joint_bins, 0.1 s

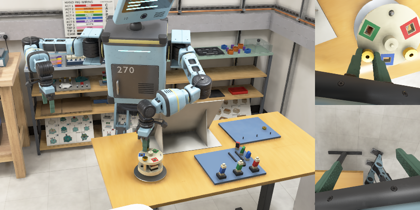R joints 99 92 -91 129 -94 86 91, 304 -431 225, 0 -1 -100, -81 -58 1, 110. L joints 88 22 -91 84 -103 82 138, 499 92 122, 1 0 -100, 97 -25 1, 22. Torso joints 496. Base. Camera 1931 187 1074, -89 -3 -45, -4 100 2

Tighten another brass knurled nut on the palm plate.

128 128 128 128 128 128 128 255 130 127 126 126 130 128 85 33 128 128 128 128
